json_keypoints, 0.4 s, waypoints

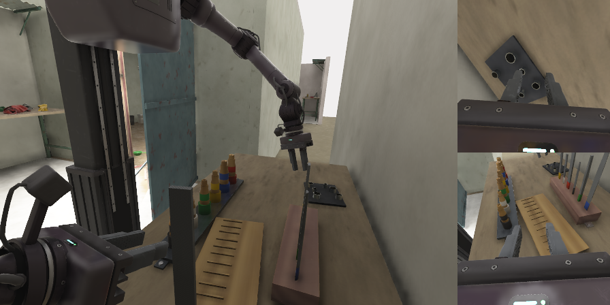R 305 -294 161, 16 91 -37, 98 -18 0, 38. L 485 322 98, 27 -14 -95, -78 55 -30, 36. Base. Camera 505 -512 379, -33 90 -28, 94 34 2
{"right": {"points": [285.9, -403.9, 206.4, 276.9, -289.3, 161.5, 333.6, -299.4, 161.3]}, "left": {"points": [453.3, 338.7, 212.3, 463.6, 336.8, 89.6, 507.1, 306.4, 106.3]}, "base": [0.0, 0.0, 0.000]}

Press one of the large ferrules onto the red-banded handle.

{"right": {"points": [285.9, -403.8, 206.2, 276.9, -289.2, 161.4, 333.6, -299.3, 161.2]}, "left": {"points": [478.2, 321.4, 200.7, 503.1, 342.7, 82.0, 529.2, 294.5, 91.9]}}
